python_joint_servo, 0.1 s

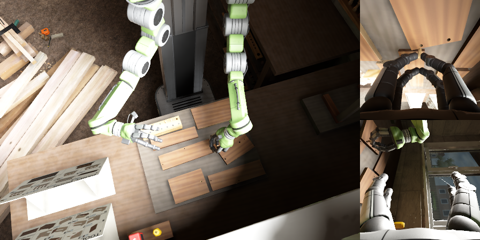R joints 46 -15 83 19 137 -130 -45, 517 -294 1121, 53 85 0, 0 0 100, 126, tips 18 -75 146, 18 74 147, -18 74 147, -18 -74 147. L joints -17 13 36 51 58 -116 -122, 557 -33 896, 0 -35 -94, 100 0 0, 3, tips 18 7 147, 18 -11 147, -18 -7 146, -18 5 146. Torso joints 772. Base. Camera 901 -286 2208, -37 9 -92, 29 96 -2
right.servo_j([0.796, -0.254, 1.457, 0.337, 2.388, -2.276, -0.778])
right.gripper.move(0.126)
right.move_thumb(0.018, -0.075, 0.146)
right.move_index(0.018, 0.074, 0.147)
right.move_middle(-0.018, 0.074, 0.147)
right.move_ring(-0.018, -0.074, 0.147)
left.servo_j([-0.291, 0.233, 0.626, 0.897, 1.011, -2.017, -2.130])
left.gripper.move(0.003)
left.move_thumb(0.018, 0.007, 0.147)
left.move_index(0.018, -0.011, 0.147)
left.move_middle(-0.018, -0.007, 0.146)
left.move_ring(-0.018, 0.005, 0.146)
torso.move(0.772)
base.move(0.000, 0.000, 0.000)

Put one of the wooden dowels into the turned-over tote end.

right.servo_j([0.796, -0.254, 1.457, 0.337, 2.389, -2.277, -0.778])
right.move_index(0.018, 0.073, 0.147)
right.move_ring(-0.018, -0.073, 0.147)
left.servo_j([-0.285, 0.239, 0.617, 0.895, 1.003, -2.005, -2.142])
left.gripper.move(0.000)
left.move_thumb(0.018, 0.001, 0.144)
left.move_index(0.018, -0.001, 0.143)
left.move_middle(-0.018, -0.003, 0.144)
left.move_ring(-0.018, 0.001, 0.144)
